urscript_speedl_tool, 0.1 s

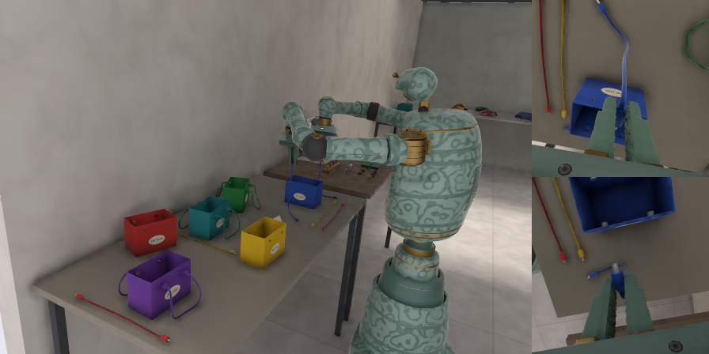R 283 457 1819, -6 99 -14, -88 1 47, 11. L 143 456 1612, 9 99 13, -88 2 48, 11. Base. Camera 688, 2 31 95, 100 -6 0

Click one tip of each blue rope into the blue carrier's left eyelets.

speedl(in_tool([0.006, 0.180, 0.202, 0.00, 0.00, 0.00]), a=5) # right
rq_move(254) # right
speedl(in_tool([-0.052, 0.153, 0.211, 0.00, 0.00, 0.00]), a=5) # left
rq_move(255) # left
set_base([0.000, 0.000, 0.00])
